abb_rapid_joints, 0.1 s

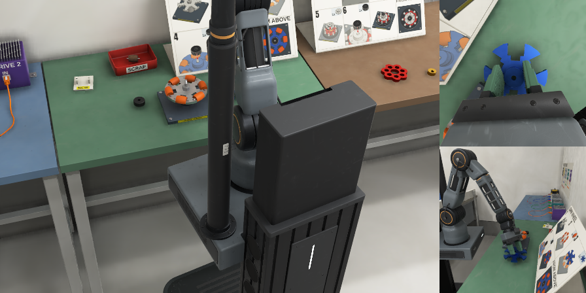R joints 10 17 135 -81 21 -63, 434 -134 52, 33 -41 -85, -78 -63 0, 37. Torso joints 460. Base. Camera -918 626 1207, 65 -35 -68, -46 -89 2
MoveAbsJ [10.3,17.2,134.7,-81.1,20.5,-63.1], vmax, fine, tool0;
g_MoveTo 36.8;
Set_torso [459.7];
Set_base [0.0,0.0,0.0];

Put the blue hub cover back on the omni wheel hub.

MoveAbsJ [7.6,8.8,134.7,-61.6,23.1,-84.2], vmax, fine, tool0;
g_MoveTo 26.9;
